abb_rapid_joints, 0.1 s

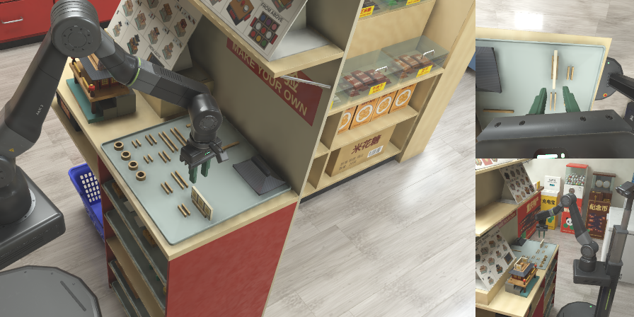R joints 29 40 79 0 61 62, 489 -315 125, 0 0 -100, -100 3 0, 32. Torso joints 487. Base. Camera -240 -1009 1179, 57 44 -69, 70 -70 12
MoveAbsJ [29.2,39.9,79.4,0.2,60.7,62.5], vmax, fine, tool0;
g_MoveTo 31.8;
Set_torso [487.1];
Set_base [0.0,0.0,0.0];

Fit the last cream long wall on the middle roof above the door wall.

MoveAbsJ [31.7,43.3,78.0,-0.4,58.5,66.5], vmax, fine, tool0;
